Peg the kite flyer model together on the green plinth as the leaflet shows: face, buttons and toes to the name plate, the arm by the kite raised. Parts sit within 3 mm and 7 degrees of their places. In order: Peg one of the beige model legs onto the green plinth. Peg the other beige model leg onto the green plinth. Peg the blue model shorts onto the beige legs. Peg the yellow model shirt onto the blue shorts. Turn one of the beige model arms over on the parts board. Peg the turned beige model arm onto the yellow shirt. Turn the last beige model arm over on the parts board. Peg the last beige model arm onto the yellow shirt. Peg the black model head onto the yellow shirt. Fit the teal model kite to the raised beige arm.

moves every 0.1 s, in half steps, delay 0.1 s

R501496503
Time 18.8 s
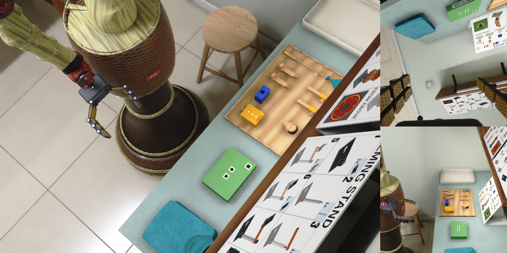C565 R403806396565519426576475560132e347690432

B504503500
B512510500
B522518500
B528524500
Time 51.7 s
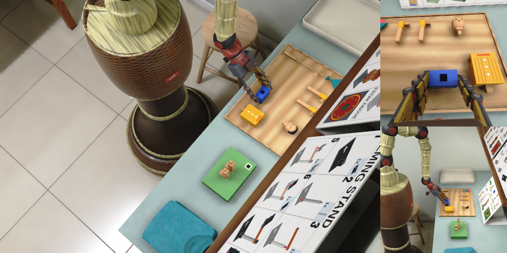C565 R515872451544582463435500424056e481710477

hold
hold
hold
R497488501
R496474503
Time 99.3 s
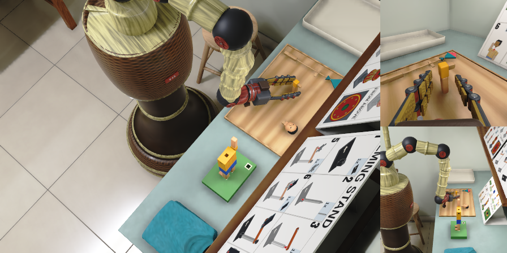C565 R545868453590540519520502402050e493736432

R499482511500562496500
R499484511500562496500
R500484509498562495500
R502484510496562494500
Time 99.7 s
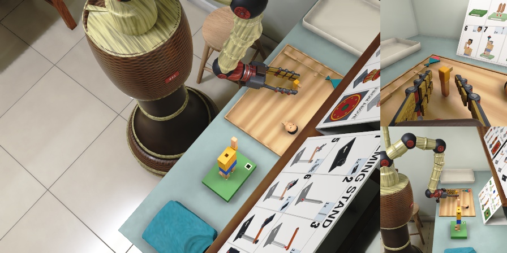C565 R545865454590538479477501403050e506737462

R504484511496562495500
R503484513496560495500
R501484512498558495500
R500488509498550495500
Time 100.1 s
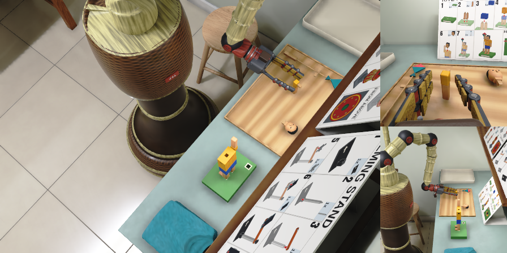C565 R546862456575534443440500420050e510735495

R501488507499540497500
R499492506498528499500
R502492505500518500500
R499496502500510500500
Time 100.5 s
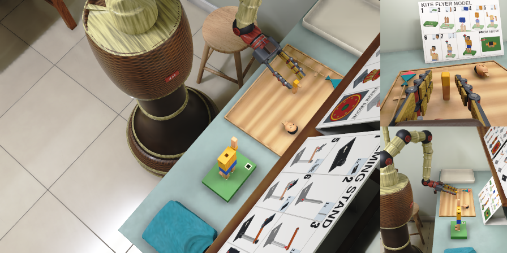C565 R546861457561533428424500435050e510734507

hold
hold
hold
R494498499500500500460
R491498495
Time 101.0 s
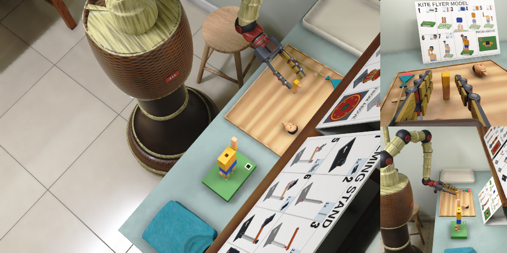C565 R546861457560533427423500436050e510734508

hold
hold
hold
hold
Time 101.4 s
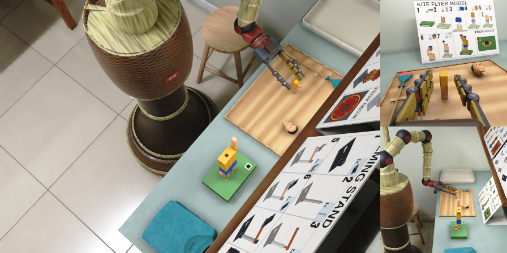C565 R545861456560533427423500436041e510734507

hold
hold
hold
hold
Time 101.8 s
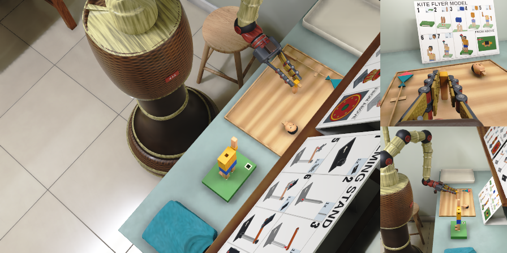C565 R545861456560533427423500436018e510734507

R497484501
R497468501
R496444500500498500500
R488426494500496500500
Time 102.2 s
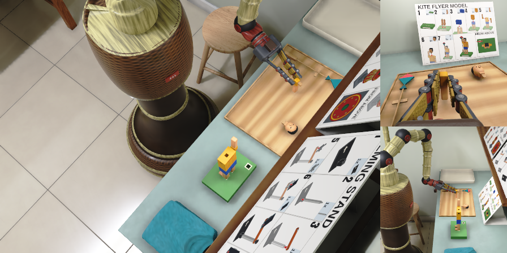C565 R545856456561533428424500436017e509728507

R465420471499488497500
R439430449499478497500
R423454436498470499500
R419474434498468499500
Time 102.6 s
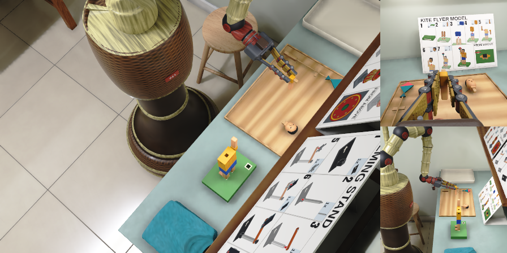C565 R535842448570533437433500425017e505716491

R421486440499470497500
R430488449499474497500
R436488454499476497500
R438488455499476497500
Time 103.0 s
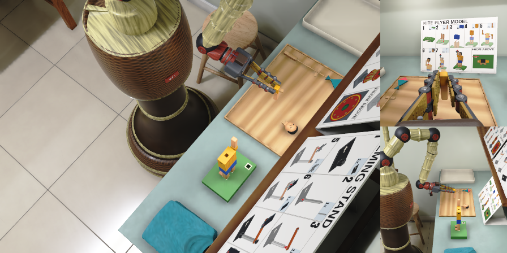C565 R521840437581533452449500414017e497718458

R438488455499476497500
R440488454499476497500
R440490454500476500500
R439490456500476500500
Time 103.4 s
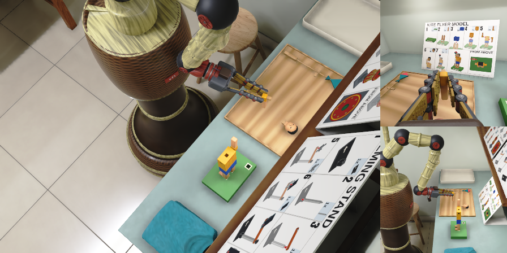C565 R509838428588533465463501407017e475718425

R438488455500476500500
R439488453498476499500
R435488451498474499500
R427488445500470500500
